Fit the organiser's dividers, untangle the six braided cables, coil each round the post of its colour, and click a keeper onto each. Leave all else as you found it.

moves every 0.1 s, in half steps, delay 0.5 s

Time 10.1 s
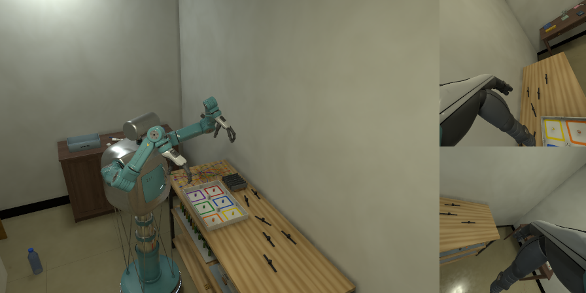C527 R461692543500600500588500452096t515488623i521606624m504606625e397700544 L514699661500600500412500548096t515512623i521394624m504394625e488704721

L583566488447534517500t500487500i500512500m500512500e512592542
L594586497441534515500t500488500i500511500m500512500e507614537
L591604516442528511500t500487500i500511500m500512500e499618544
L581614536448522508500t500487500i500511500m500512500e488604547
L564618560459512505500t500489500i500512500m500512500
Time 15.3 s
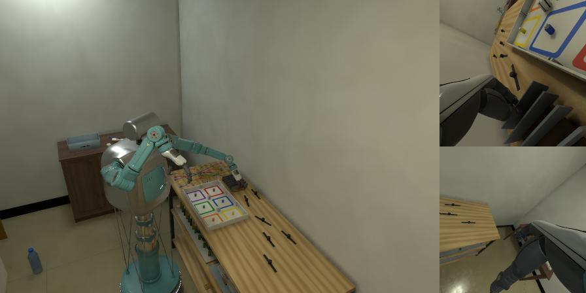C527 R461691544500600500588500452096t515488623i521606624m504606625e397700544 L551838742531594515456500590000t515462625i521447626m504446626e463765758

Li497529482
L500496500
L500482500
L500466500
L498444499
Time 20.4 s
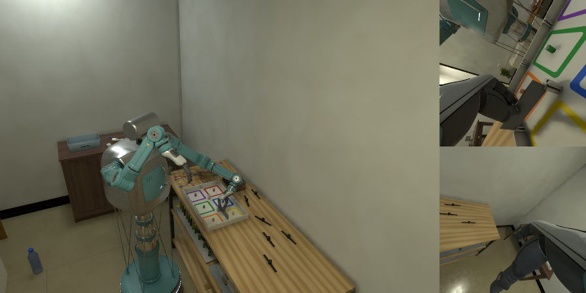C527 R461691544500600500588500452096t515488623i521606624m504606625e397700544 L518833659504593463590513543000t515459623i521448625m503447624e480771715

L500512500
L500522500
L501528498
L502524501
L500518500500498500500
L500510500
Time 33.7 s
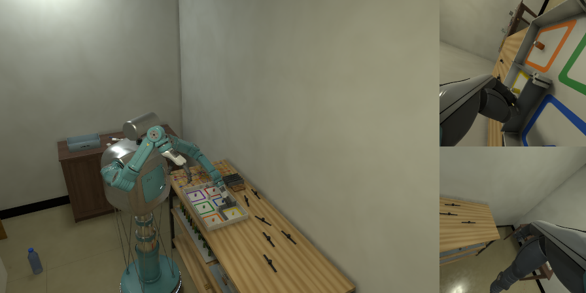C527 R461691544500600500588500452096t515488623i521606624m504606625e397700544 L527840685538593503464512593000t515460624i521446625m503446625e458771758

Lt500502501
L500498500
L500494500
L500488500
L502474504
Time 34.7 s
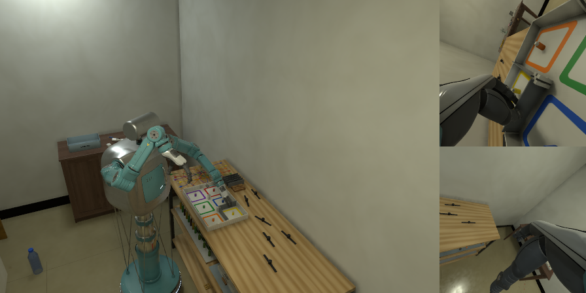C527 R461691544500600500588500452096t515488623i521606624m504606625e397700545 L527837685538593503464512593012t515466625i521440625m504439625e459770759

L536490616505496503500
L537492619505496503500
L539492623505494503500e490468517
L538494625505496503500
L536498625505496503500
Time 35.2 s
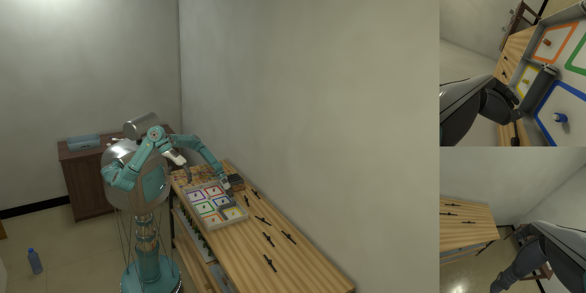C527 R461691544500600500588500452096t515488623i521606624m504606625e397700544 L531828702536593506463509592012t515466625i521440625m504439625e460754767

L538498622505496503500
L532506604505496503500
L525514581
L517520553503498502500
L508522529
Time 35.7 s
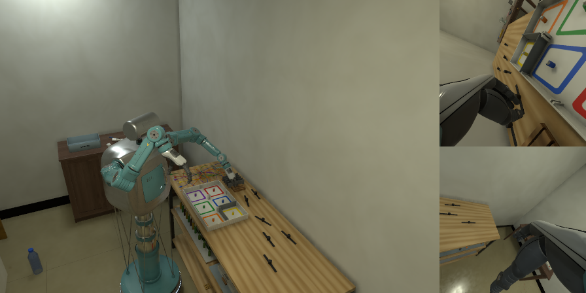C527 R461691544500600500588500452096t515488623i521606624m504606625e397700544 L540827734533594511459503591012t515466625i521440625m504439625e459746771

L503520511
L501512503
L500506500
hold
hold
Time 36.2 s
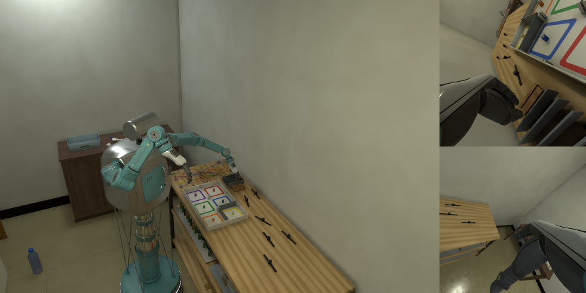C527 R461691544500600500588500452096t515488623i521606624m504606625e397700544 L546829752531594514457501590012t515466625i521440625m504439625e459753768

hold
L500512500
L500522500
L498526499
L500522500501498498500
L501520498
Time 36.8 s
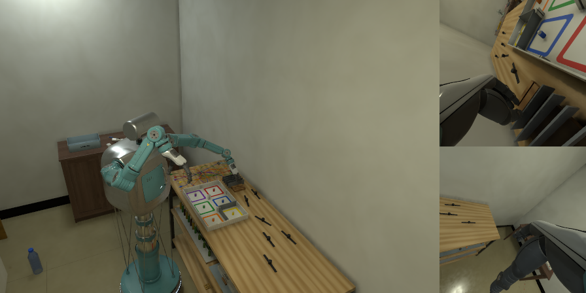C527 R461691544500600500588500452096t515488623i521606624m504606625e397700544 L546832753531594515457500590012t515466625i521440625m504439625e459756767

L500516500
L500510500
hold
hold
Lt500496500i500503500m500503500
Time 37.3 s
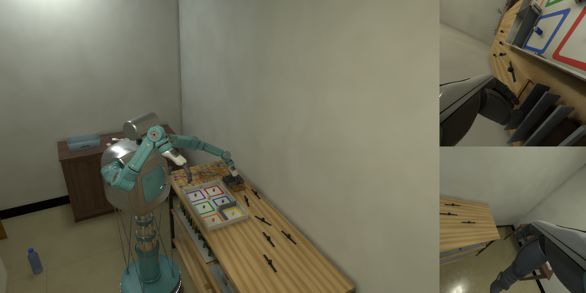C527 R461691544500600500588500452096t515488623i521606624m504606625e397700544 L546837753531594515456500590012t515466625i521440625m504439625e460760765

Lt500494500i500505500m500505500
Lt500494500i500505500m500505500
Lt500494500i500505500m500505500
Lt500495500i500505500m500505500
Lt501490497i500506498m500503499
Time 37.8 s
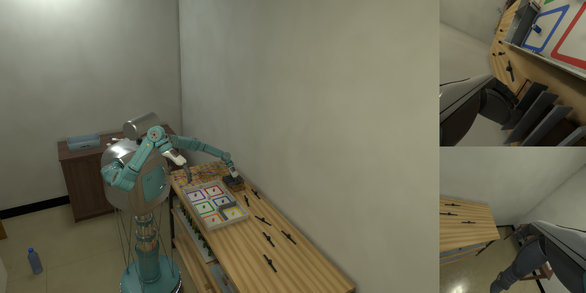C527 R461691544500600500588500452096t515488623i521606624m504606625e397700544 L546839753531594515456500590010t515466625i521441625m504440625e460761764

Lt503472487i499516492m501508495
Lt506458473i498526484m501514491
Lt507455469i497529482m501516490
Lt507456470i496530482m501517490
hold
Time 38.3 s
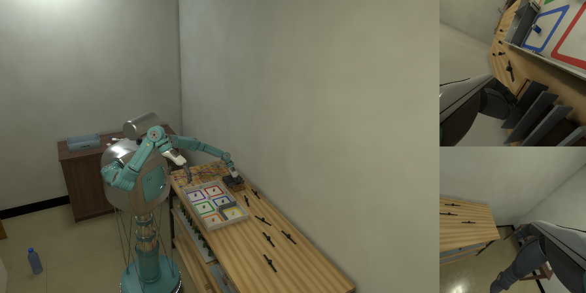C527 R461691544500600500588500452096t515488623i521606624m504606625e397700544 L546839753531594515456500590000t515461626i521446626m504445626e460761764

hold
L500488500
L500474500
L500456500e497460524
L500446500e500448526
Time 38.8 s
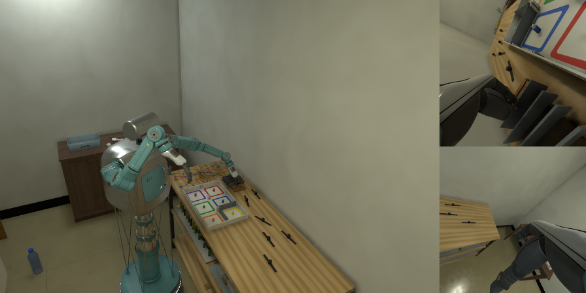C527 R461691544500600500588500452096t515488623i521606624m504606625e397700544 L546839753531594515456500590000t514458624i521447625m502446625e460761764

L500440500
L500442500
L500450500
L500464496
L502478482498502503500
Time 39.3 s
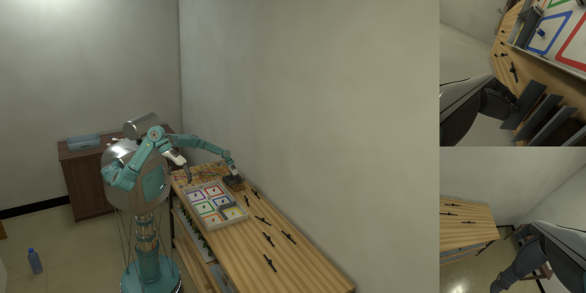C527 R461691544500600500588500452096t515488623i521606624m504606625e397700544 L546832753531594515456500590000t514457624i521447625m501446625e459757766

L504488463496506502500
L506494426495510504500
L506496395496514507500
L497496364500518507500i498531481m504517490
L482498353506522506500
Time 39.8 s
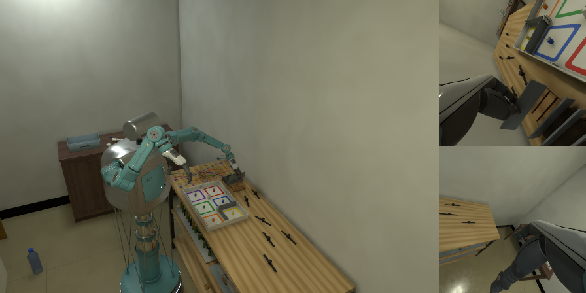C527 R461691544500600500588500452096t515488623i521606624m504606625e397700544 L546819752531594515456500590000t514457624i521447625m501446625e459744771

L460498363514524504500
L443496383522524499500
L432498404526520495500
L431500418527516491500
L436504421522510483500
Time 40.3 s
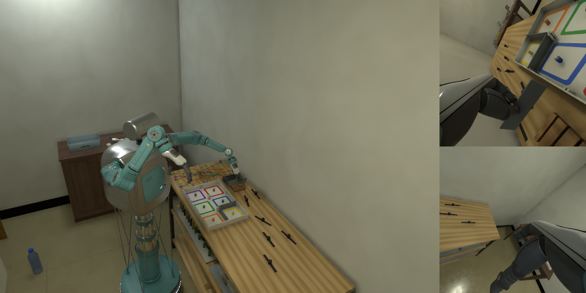C527 R461691544500600500588500452096t515488623i521606624m504606625e397700544 L546819724527596511469498595000t514457624i521447625m503446625e464751765

L443504418515502479500
L439504413502494478500
L431498410489488479500
L411494412476480485500
L393488418468476492500
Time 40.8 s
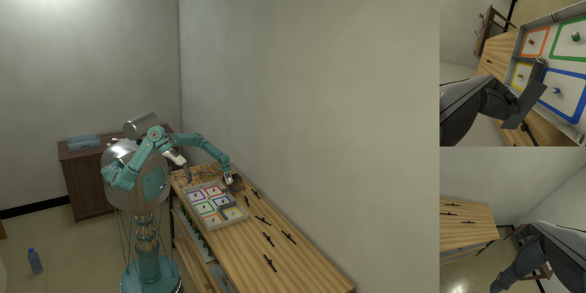C527 R461691544500600500588500452096t515488623i521606624m504606625e397700544 L532818701534591525484480597000t515457624i521447625m503446625e466752763

L388486434465474500500
L398488449467476503500
L426494468475482503500
L453502481483490501500
L477514491492494502500
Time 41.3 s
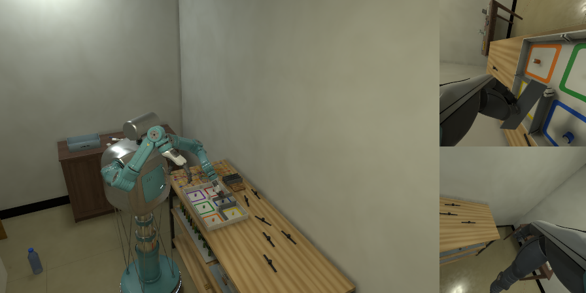C527 R461691544500600500588500452096t515488623i521606624m504606625e397700544 L513818678546586524471489595000t515457624i521447625m503446625e464764758

L492526498
L500536500
L500540500
L500534500
L500524500
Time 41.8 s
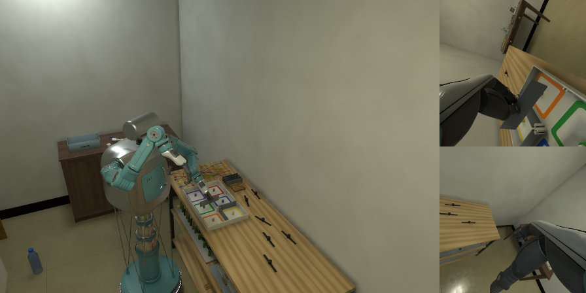C527 R461691544500600500588500452096t515488623i521606624m504606625e397700544 L492817667542590510456510589000t515457624i521447625m503446625e454777756

L500512500
L500506500
L500502500
L500502500
hold
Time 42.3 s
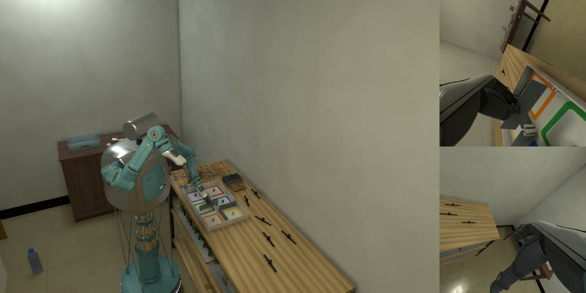C527 R461691544500600500588500452096t515488623i521606624m504606625e397700544 L492825666542590510456510589000t515457624i521447625m503446625e451780755

hold
hold
L499502502498502499500t508457472
L499506506497504498500
L498510508495506497500
L499510506495504497500
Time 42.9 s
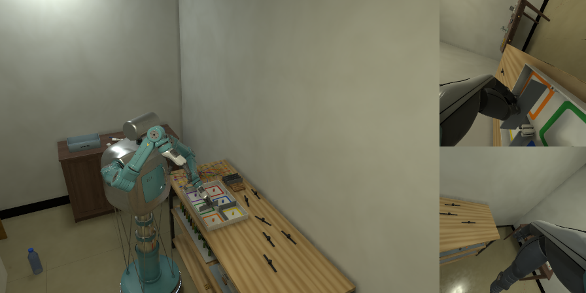C527 R461691544500600500588500452096t515488623i521606624m504606625e397700544 L492826667542590511456510589000t515457624i521447625m503446625e451780755

L498510503
L499508502
L496508502e502496504
L495508504499500502500
L496508502498500503500
L497510501498500503500
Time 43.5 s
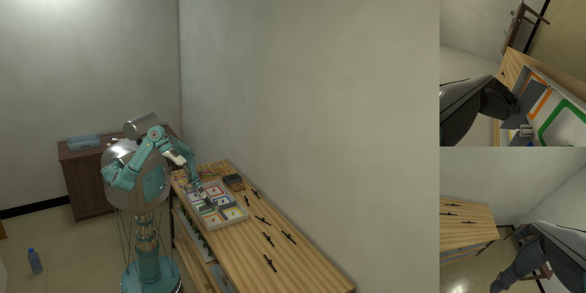C527 R461691544500600500588500452096t515488623i521606624m504606625e397700544 L492828668544590506459514590000t515457624i521447625m503446625e449779758

L501508498497500505500
L502506497499500506500
L503506495
L502506497498502503500
L503506499
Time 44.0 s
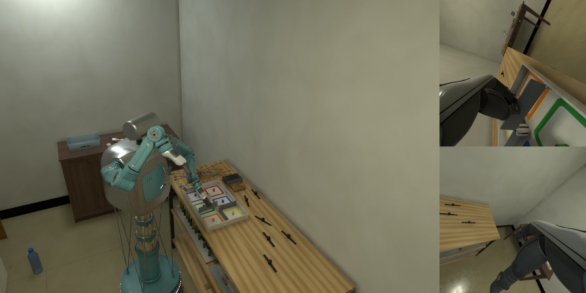C527 R461691544500600500588500452096t515488623i521606624m504606625e397700544 L491830668543590506459514590000t515457624i521447625m503446625e449778758

L505508503497500505500
L507510504497498505500
L503506502497500505500
L501502503
hold
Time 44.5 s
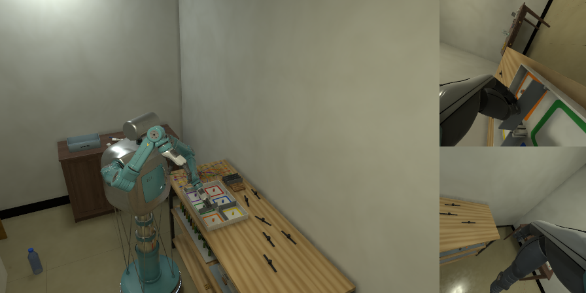C527 R461691544500600500588500452096t515488623i521606624m504606625e397700544 L491832667540592504458514590000t515458624i521447625m503446625e450778758

hold
L500510500
L500522500
L500528500
L500526500
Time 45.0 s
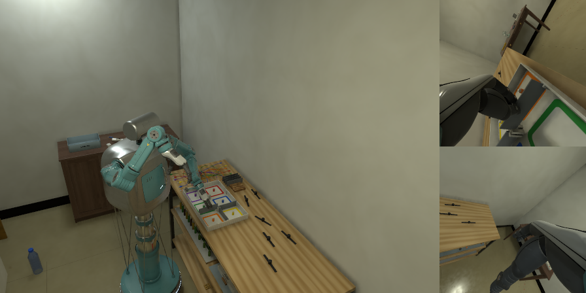C527 R461691544500600500588500452096t515488623i521606624m504606625e397700544 L492833668536593502458514590000t515458624i521447625m503446625e450777759

L500518500
L500510500
hold
hold
Lt505466481i499525487m502514493
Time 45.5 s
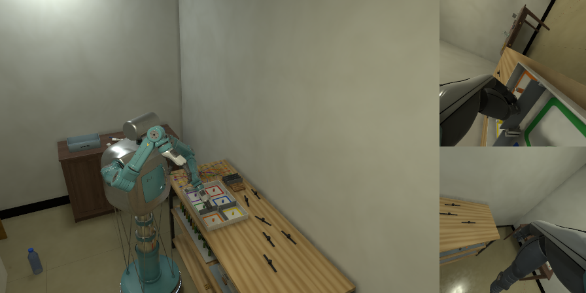C527 R461691544500600500588500452096t515488623i521606624m504606625e397700544 L492837668536593502458514590000t515458624i521447625m503446625e449778758

Lt501487496i499509497m501505498
Lt500501500i500499500m499500500
Lt500501500m496499500
Lt500501499i500498499m499498499
L500502500t501501499i500498499m499498499
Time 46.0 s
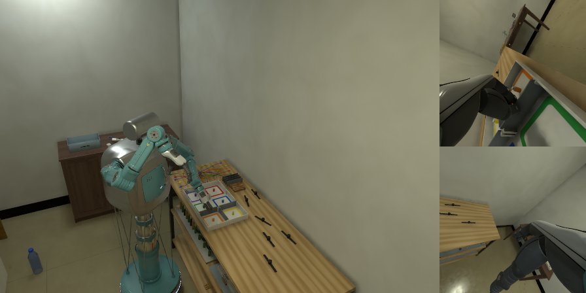C527 R461691544500600500588500452096t515488623i521606624m504606625e397700544 L492839668536593502458514590000t515458624i521447625m504446625e448779757

Lt501506500i500495500m499495500
Lt501508500i501494500m500494500
Lt500505500i501496500m501497500
Lt500502500i501500500m501500500
hold
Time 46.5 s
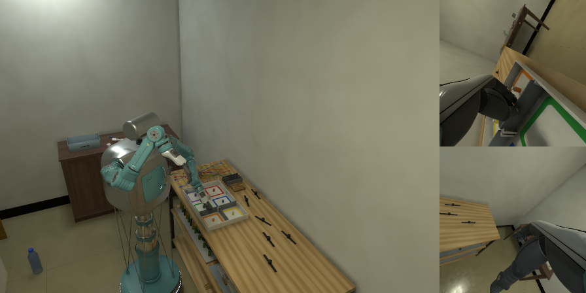C527 R461691544500600500588500452096t515488623i521606624m504606625e397700544 L492839668536593502458514590001t514460624i520444625m504444625e448779757

L500494500
L500486500
L500472500
L500460500
L499454502
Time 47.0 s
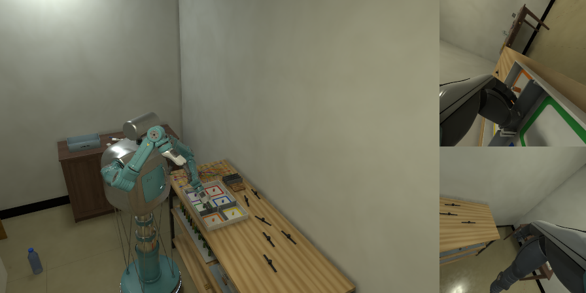C527 R461691544500600500588500452096t515488623i521606624m504606625e397700544 L492840668536593502458514590013t515467624i521439625m504439625e448779757

L501456503503498499500
L512470515509496501500
L527486533516490505500
L552498565528482512500
L575502595539474517500
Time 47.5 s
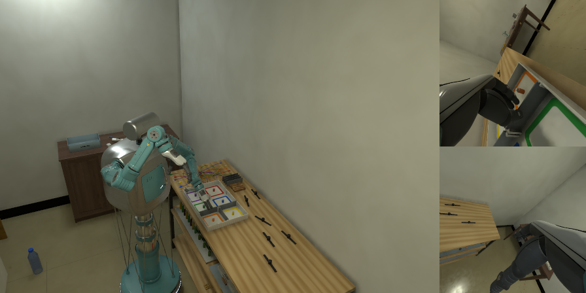C527 R461691544500600500588500452096t515488623i521606624m504606625e397700544 L492834668536593502458514590012t515467624i521440625m504440625e450777759

L593504623544472527500
L597506640542472538500
L589502634529478544500
L573496615511488544500
L560494589489498538500
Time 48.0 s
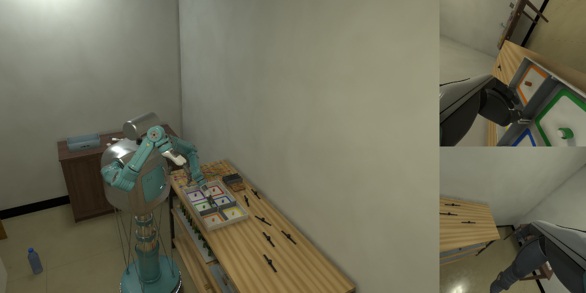C527 R461691544500600500588500452096t515488623i521606624m504606625e397700544 L497828676532594515451503587012t515467624i521440625m504440625e455772760

L554494569473502528500
L556498558461504514500
L560502556458504500500
L562502567463504484500
L562500583470504472500
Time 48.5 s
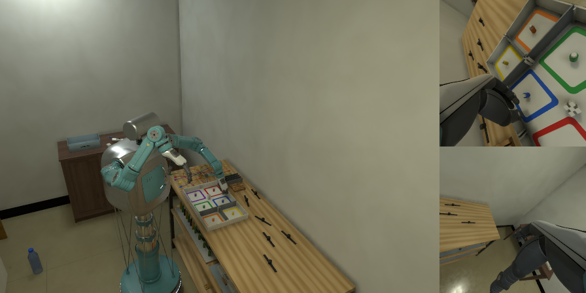C527 R461691544500600500588500452096t515488623i521606624m504606625e397700544 L518828710495589545442461572012t515467624i521440625m504440625e464759761

L551494604485508463500
L538488617498512457500
L524486613509514459500
L512488599512512465500
L505494571511510474500
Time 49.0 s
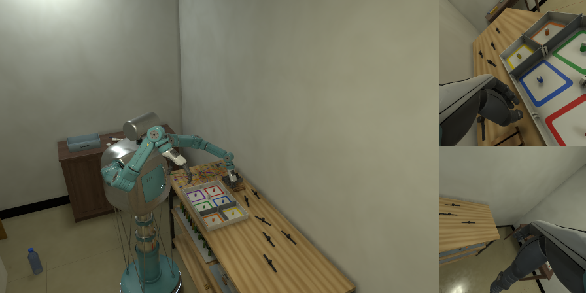C527 R461691544500600500588500452096t515488623i521606624m504606625e397700544 L533828726489598516448481583012t515467624i521440625m504440625e464756763

L501502545508508484500
L500516519
L500526507
L500526500
L500524500
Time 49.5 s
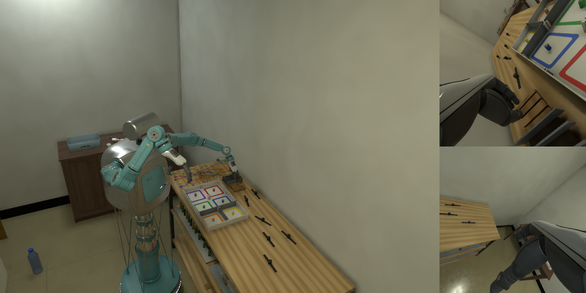C527 R461691544500600500588500452096t515488623i521606624m504606625e397700544 L543825755525596513454500589012t515467624i521440625m504440625e455754770

L500516500501500498500
L499510497
L500504500
L500502500
hold
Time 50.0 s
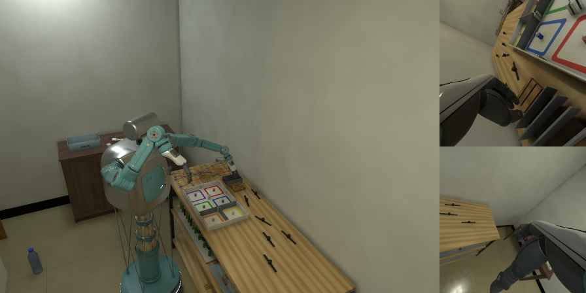C527 R461691544500600500588500452096t515488623i521606624m504606625e397700544 L543829759530594515456500590012t515467624i521440625m504440625e455758769

hold
hold
L502510501
L502520501
L500526500
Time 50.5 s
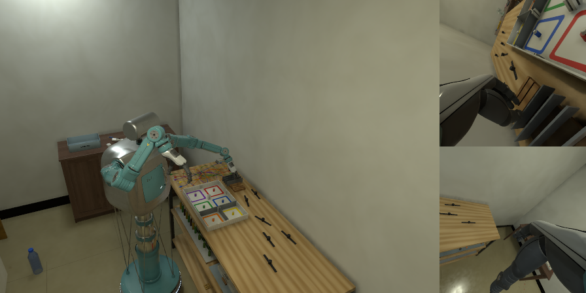C527 R461691544500600500588500452096t515488623i521606624m504606625e397700544 L543832759531594515456500590012t515467624i521440625m504440625e455759768

L500524500
L500520500
L500516500
hold
hold
L500500500
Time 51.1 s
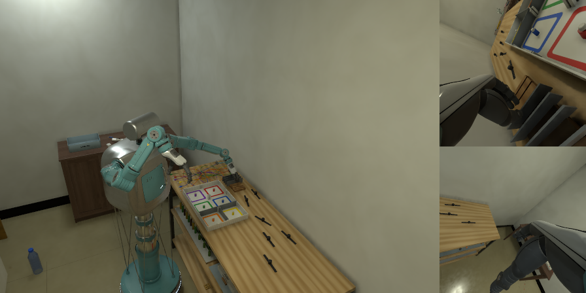C527 R461691544500600500588500452096t515488623i521606624m504606625e397700544 L543835759531594515456500590012t515467624i521440625m504440625e455762766

Lt500496500i500504500m500504500
hold
Lt500496500i500504500m500505500
Lt500496500i500504500m500505500
Lt500496500i500504500m500505500
Lt500496500i500505500m500505500
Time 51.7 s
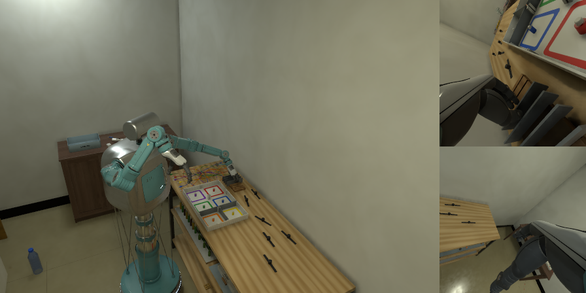C527 R461691544500600500588500452096t515488623i521606624m504606625e397700544 L543838759531594515456500590012t515467624i522440625m504440625e456765764

Lt501492497i499505498m500503498
Lt503474488i498515492m501508495
Lt506459475i497524485m501513491
Lt507457472i498527483m501515491
Li498528483m501516491
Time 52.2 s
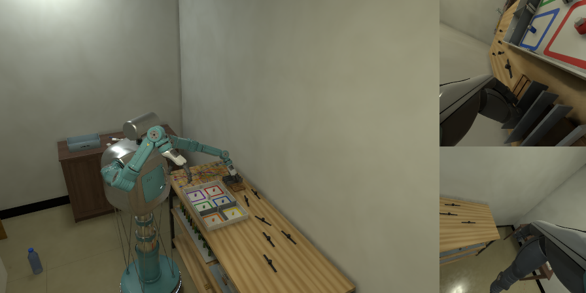C527 R461691544500600500588500452096t515488623i521606624m504606625e397700544 L543838759531594515456500590001t515462625i522446625m504446626e456765764

hold
hold
hold
L500484500
L500464500
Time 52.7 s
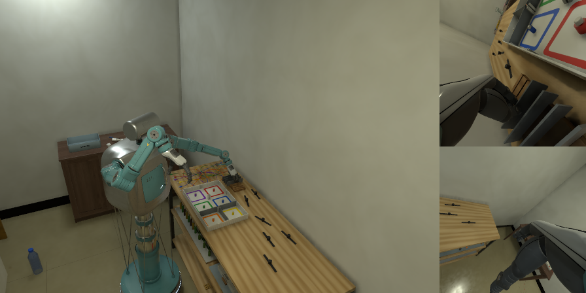C527 R461691544500600500588500452096t515488623i521606624m504606625e397700544 L543838759531594515456500590000t515459623i521448624m505447625e456765764

L500442500e492450532
L496430495499504502500
L487434483499512502500
L478448468497522501500
L465468450497536498500
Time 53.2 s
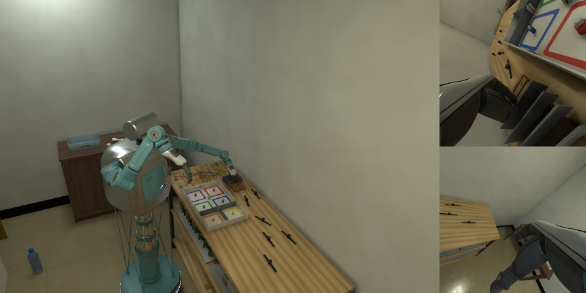C527 R461691544500600500588500452096t515488623i521606624m504606625e397700544 L543836759531594515456500590000t515459623i521448624m502447625e455762766

L454482437495546497500
L446494424494554499500
L443500418494558499500e501508498
L444502416494560499500
L443502418494560499500
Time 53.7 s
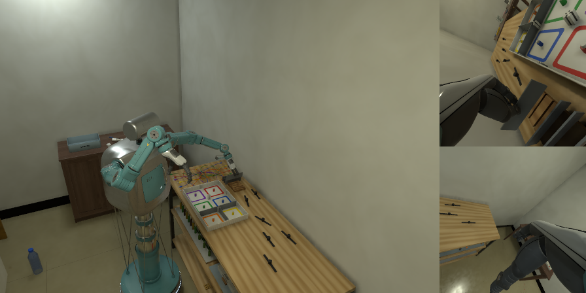C527 R461691544500600500588500452096t515488623i521606624m504606625e397700544 L541822756532594512464500593000t515459623i521448625m502448625e453751773

L443502418494560499500
L444502416496562500500
L444502416496562500500
L444502416494560499500
L444504416494558499500t506459473m503516490
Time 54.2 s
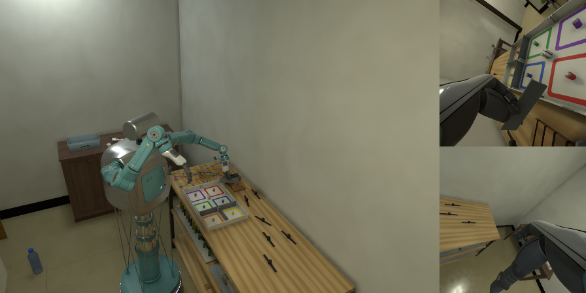C527 R461691544500600500588500452096t515488623i521606624m504606625e397700544 L526820733535593489516505599000t515459623i521448625m502448625e452753773

L447504418494558499500
L453508427496552500500
L464514440496542500500
L474520458497528501500
L484520476498516499500
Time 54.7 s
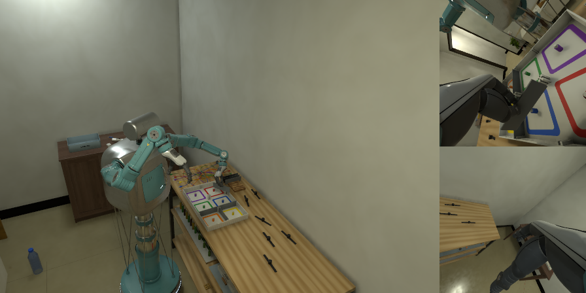C527 R461691544500600500588500452096t515488623i521606624m504606625e397700544 L513821713526592470561508579000t515459623i521448625m502448625e455759768

L492516490498508499500
L497510498
L500506500
hold
hold
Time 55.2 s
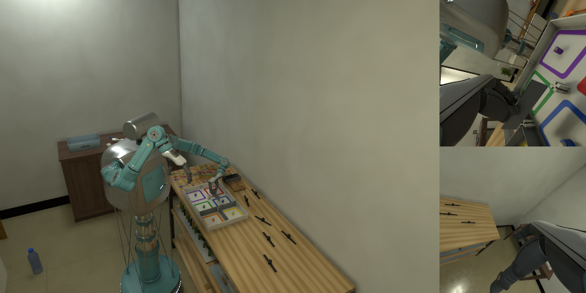C527 R461691543500600500588500452096t515488623i521606624m504606625e397700544 L502823695512590459588510547000t515459623i521448625m505447625e461768758

hold
L500502500
L500508500501502503500
L500512500500504504500
L500512500
